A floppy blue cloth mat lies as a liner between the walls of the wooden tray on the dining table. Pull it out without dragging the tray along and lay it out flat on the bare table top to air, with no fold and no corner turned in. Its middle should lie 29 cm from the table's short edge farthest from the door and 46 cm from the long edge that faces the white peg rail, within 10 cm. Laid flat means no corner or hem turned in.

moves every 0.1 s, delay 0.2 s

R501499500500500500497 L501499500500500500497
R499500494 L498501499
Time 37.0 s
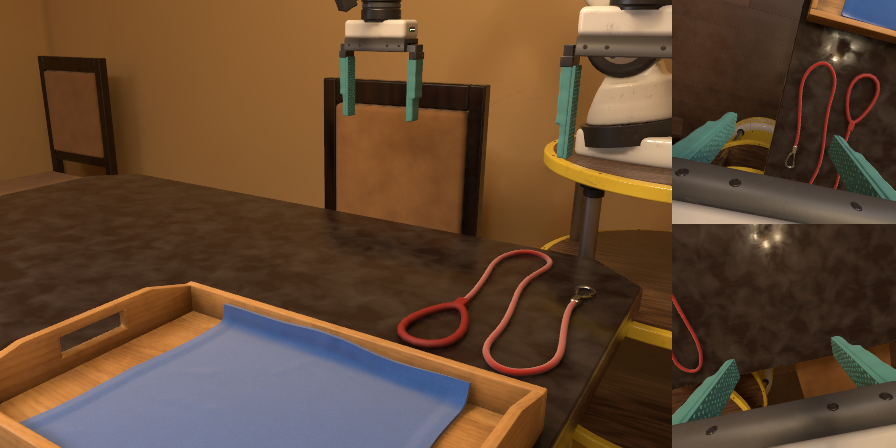C517 R519537514500600500418500557110e584418546 L575534410500600500418500557110e646426445

R495502485499500501490 L493504497499500501490
R488505474497500502500 L487507494497500502500
R483508463496500503493 L481509491496500503492
R480510455496500503500 L477511489496500503500
R479510452496500503493 L475511488496500503493
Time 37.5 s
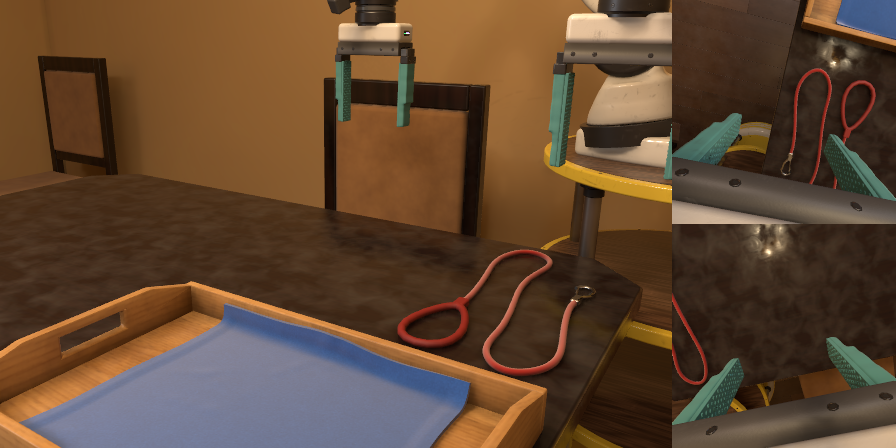C517 R514539503498600497418500557093e577422545 L569537407498600497418500557093e642429444

R478510452495500504500e468521489 L474511488495500504500
R478510452495500504493e469522487 L475512488495500504493
R478510451495500504500e470522482 L475512488495500504500
R478510451495500504493e472523479 L475512488495500503493
R479510452495500504500 L475512489495500503500
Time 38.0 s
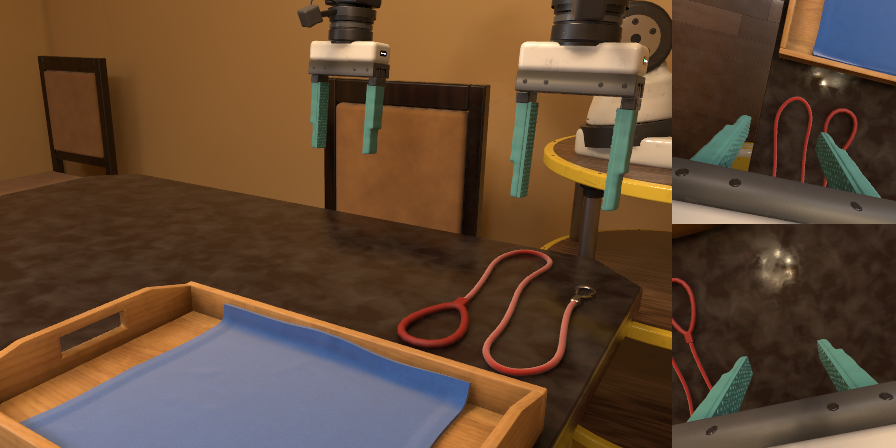C517 R501546476492599489418500557079e560433538 L554544400492599488418500557079e632438443

R478510452495500504493 L475512489496500504493
R478510451495500504500 L475511488496500504500
R478510452495500504493 L475511488495500504493
R478510452495500504500 L475512489495501504500
R478510452495500504494e481531470 L475512488495501503494
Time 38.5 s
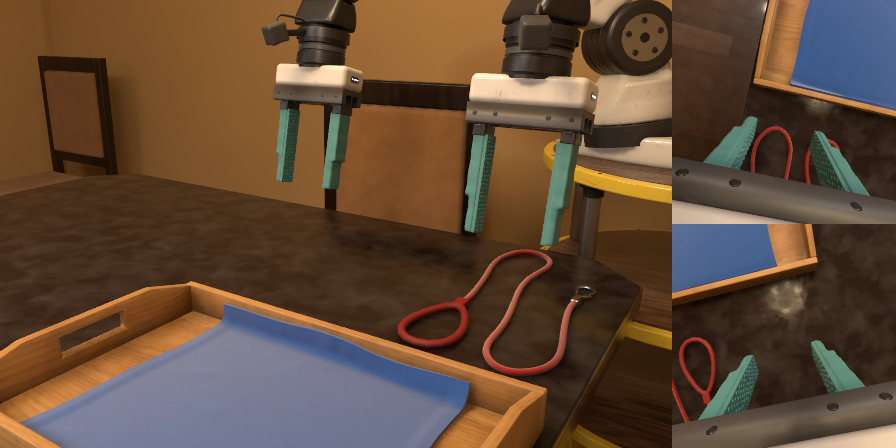C517 R488552449487597480418500557058e548446524 L540551394486597481418500557058e622448442

R478511453495500504500e483534470 L475513488495500503500
R478512455496500504500e485535468 L475514488496500504500
R480517460496500503500e488536467 L478519486497500503500
R483524467e489538470 L482526484497500502500
R487525477 L487526486
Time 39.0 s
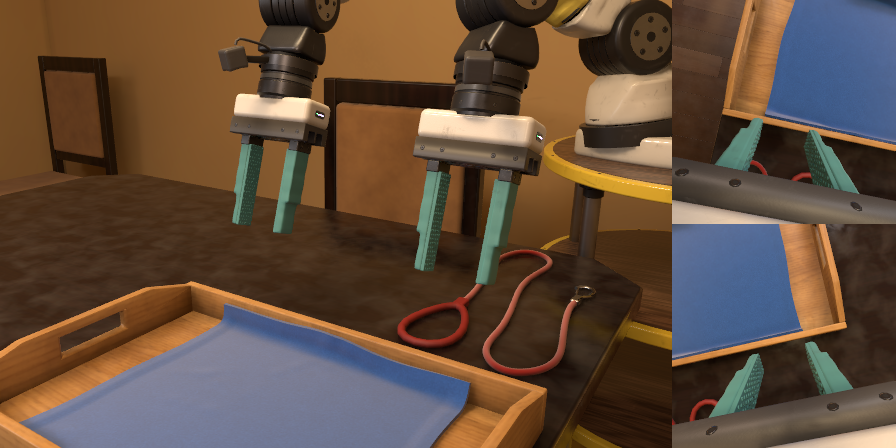C517 R476560424482595473418500557052e539463507 L526560387481595474418500557052e612462441

R492521486499500502497 L492521489499500501497
R496512494 L497512493500500501497
R498504499 L500504498
hold
hold
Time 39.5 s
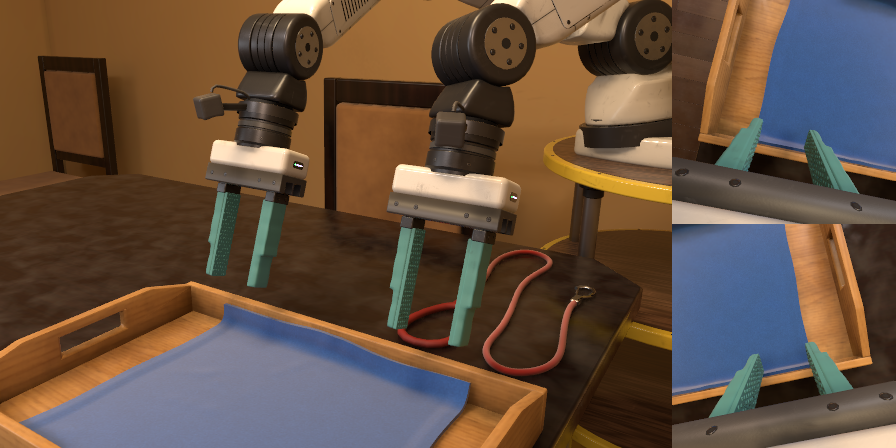C517 R471570416480594472418500557049e537474500 L521569382480594472418500557049e608474438

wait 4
R502497501 L503499501
R503497501 L503498501
hold
hold
R501500500 L502500500
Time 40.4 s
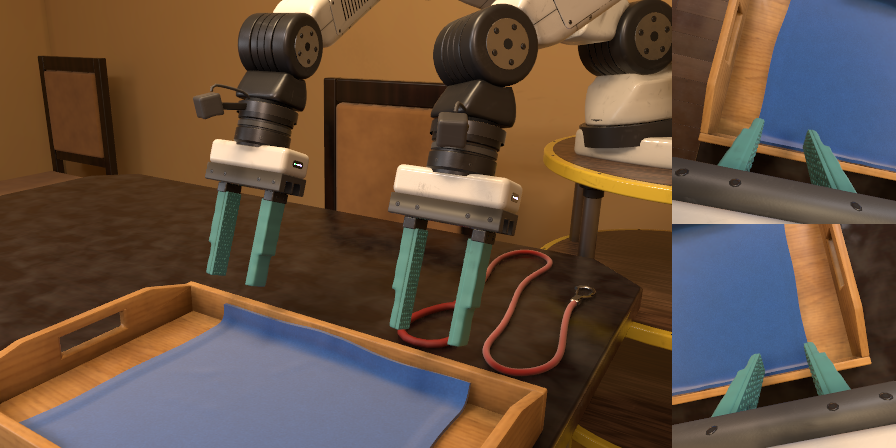C517 R471569417480594472418500557049e537473500 L521569382480594472418500557049e608473439

R501506499 L501506499
R500513498 L500514498
R499520497 L500522497
R499525496 L500525497
R500523497 L500524498
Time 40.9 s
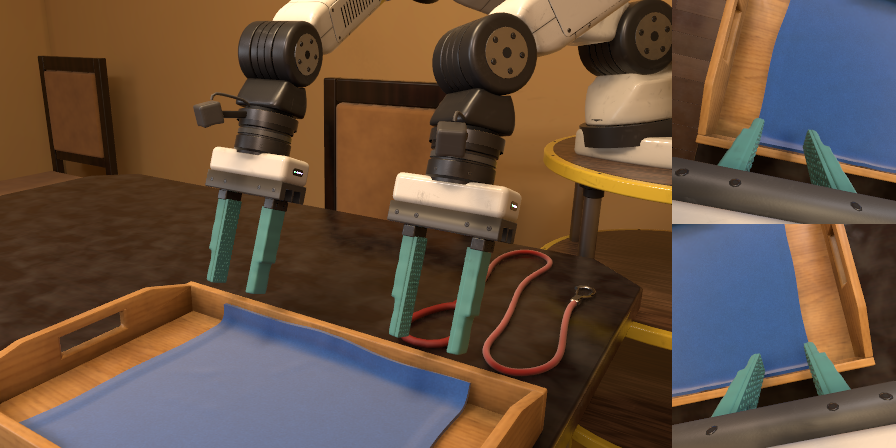C517 R471574416480594472418500557049e536477499 L521574381480594472418500557049e607478438

R502519499500500500500 L500518500
R501514501 L501514501
R501511501500500500492 L502511501499500500492
R502505500 L501506501
R504501499500500500490 L500501502500500500490
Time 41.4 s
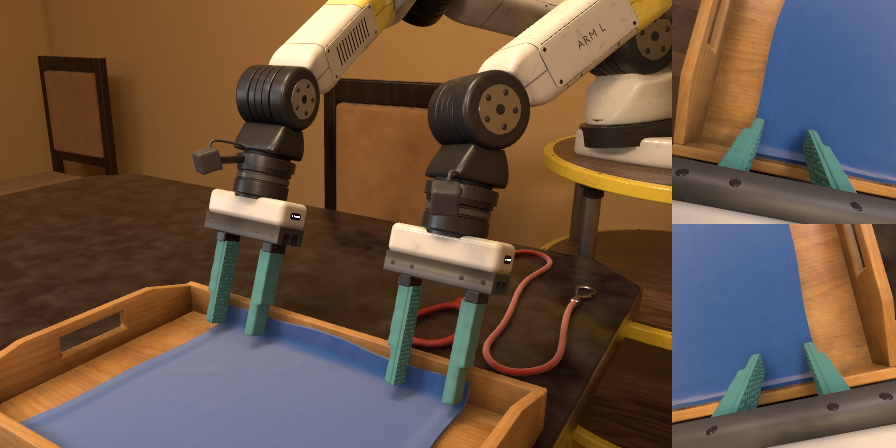C517 R470586415481594472418500557049e535484496 L520586380481594472418500557049e605485437

R505501498 L498501503
R506500498500500500490 L498502504500500500490
R507500497500500500490 L497501505500500500490
R506500497500500500490 L497501504500500500490
R506500497500500500490 L497501505501500501490
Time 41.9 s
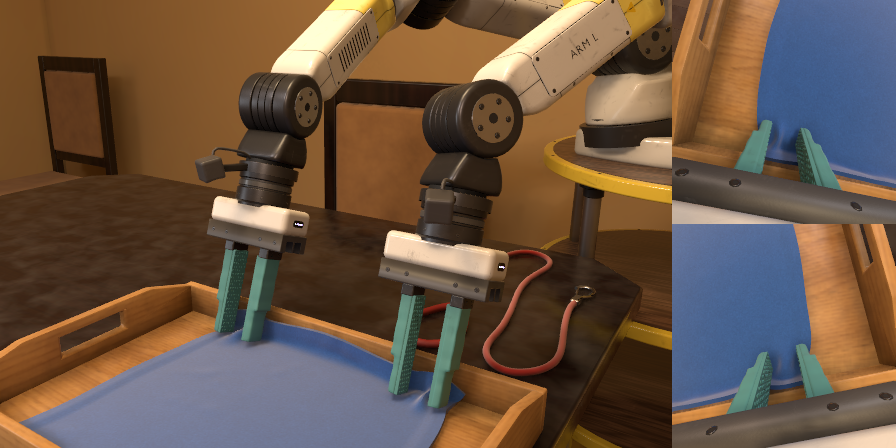C517 R472586414481594472418500557029e536484496 L519586381481594471418500557029e604487438

R506500497500500500490 L498501504501500500490
R507499497500500500490 L497500504500500500490
R506499498500500500495 L498500504500500500495
R505499498500500500495 L499500503500500500495
L500499502
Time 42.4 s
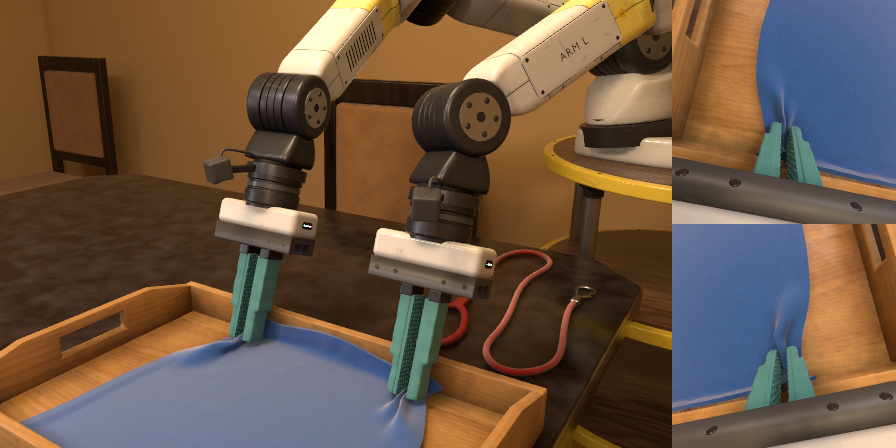C517 R474586412481594472418500557005e536482495 L516586383480594472418500557007e603489439

R502498500
hold
R502499500500500500490
hold
hold
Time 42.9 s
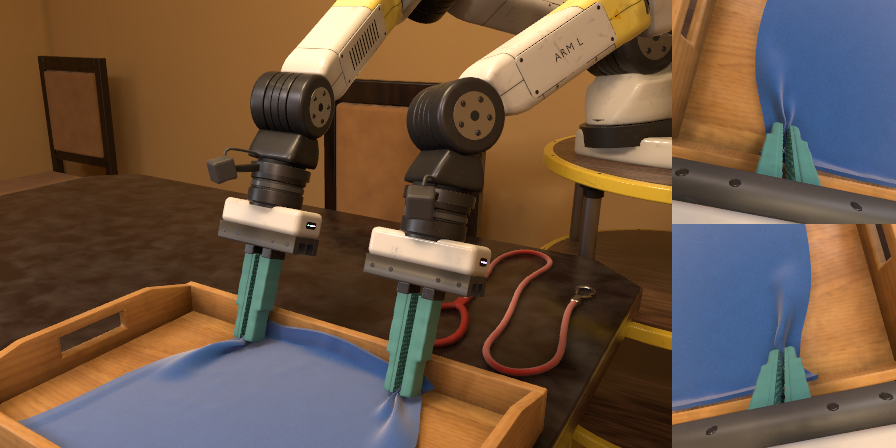C517 R475585412481594472418500557005e536482494 L516586383481594472418500557007e603490439

R501499501
R501494501 L502495501500500501500
R501486501 L502486501
R501475501e501492504 L501475501499500502500
R501465501e502487506 L501465501
R500456502499500501500e504481507 L501457503499501502500
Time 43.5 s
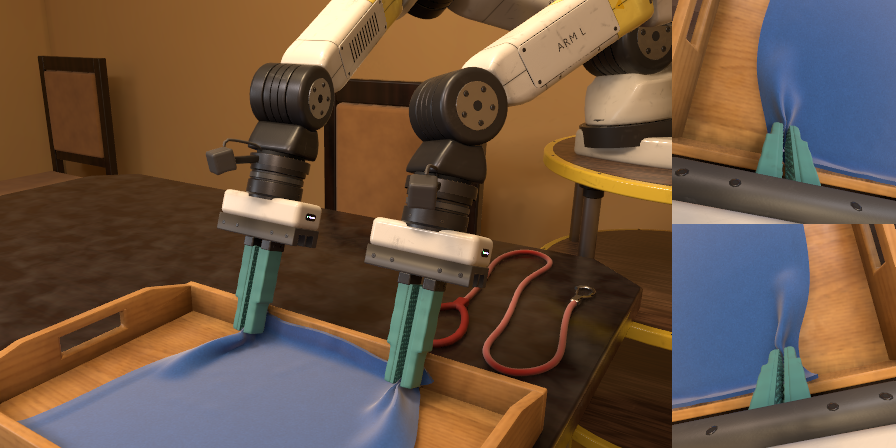C517 R475578412481594472418500557004e537479496 L516578383479593471418499557006e604484440

R499451503e505478508 L499451505498501503500
R498447506499500501500 L498447506497500503500
R497446507498500501500 L498446506497500503500
R497446506498500501500 L497446506498501503500
R497446506498500501500 L497446505498501503500
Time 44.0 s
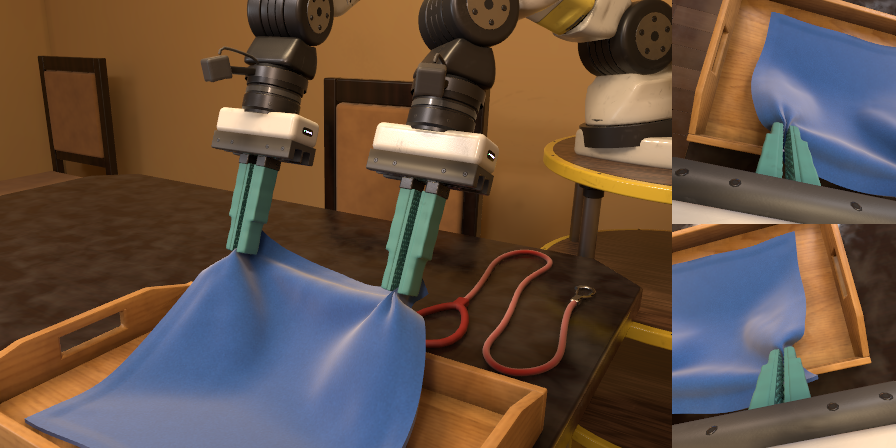C517 R473554414479593470418500557004e540465502 L514554386474591468418497558006e609466444

R497446507 L497446506497500503500
R496445508499500501500 L497446508497500503500
R493448511498500502500e504489508 L494448512497501504500
R489452517498500502500 L489451517497501505500
R483459526498500502500 L483459526498501506500
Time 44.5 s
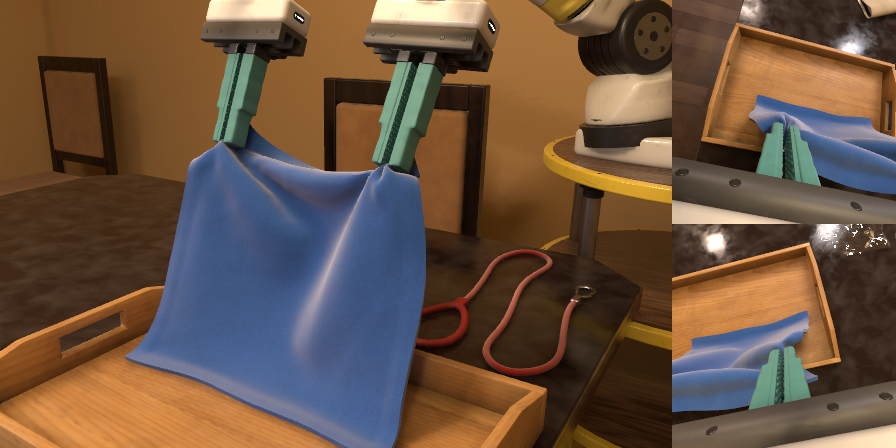C517 R469522419476591466418500557004e545454507 L510522391467587463420495559006e614453450

R478468532498501502500 L478469532498502507500
R475479537499501503500 L475479537498503507500
R473489540499500503500 L473489540498503507500
R472495541499500503500 L472495541499503508500
R471497541499501502500 L471497542499503508500
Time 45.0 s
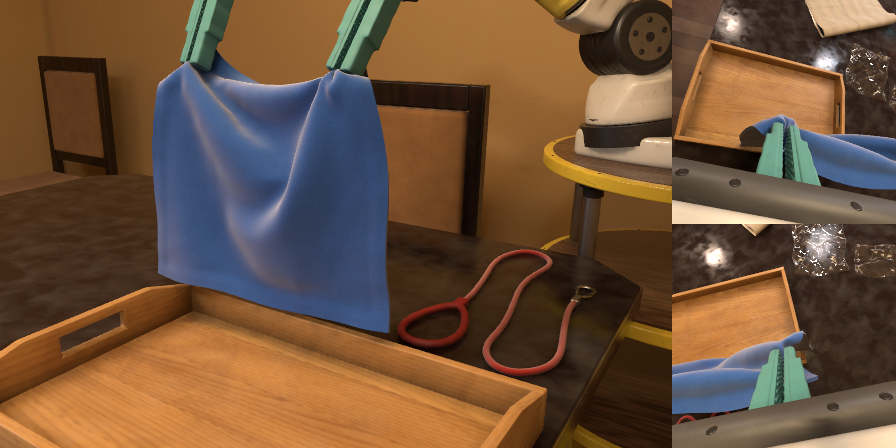C517 R457510436473589464418498558004e545451517 L498510408457582462423488562006e612449460

R473498539499501502500 L473497539499502507500
R476498537500501503500e491514513 L476498536499502507500
R481497530500501503500 L481498530499502506500
R487498521 L487497521499502504500
R493498512 L493499512
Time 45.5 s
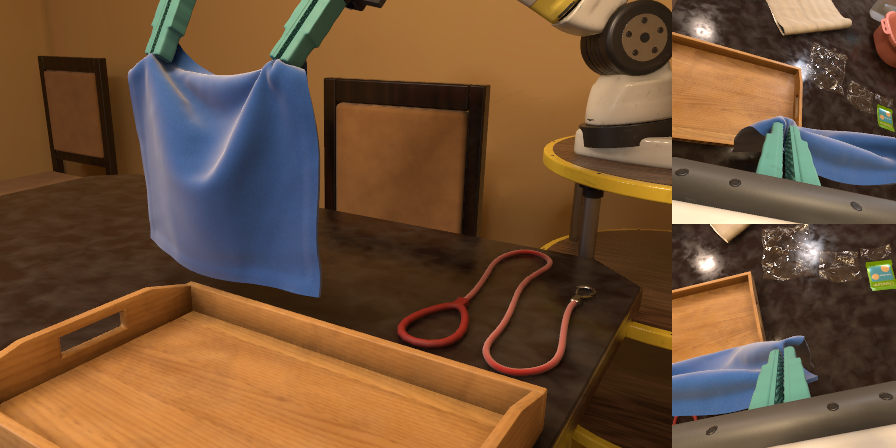C517 R443509456469588464419496559004e541456525 L484509428446575462427480566006e608452471

R498499505500501501500 L498500505500501501500
hold
hold
R502499501
hold
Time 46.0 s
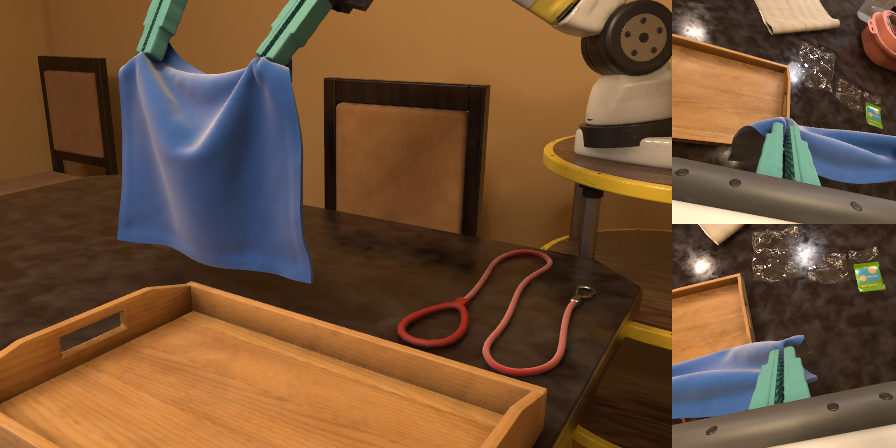C517 R440509459468587464420495559004e540457526 L481509431444574463428479567006e607454472

hold
L503498500
R503499500
L502499500
hold
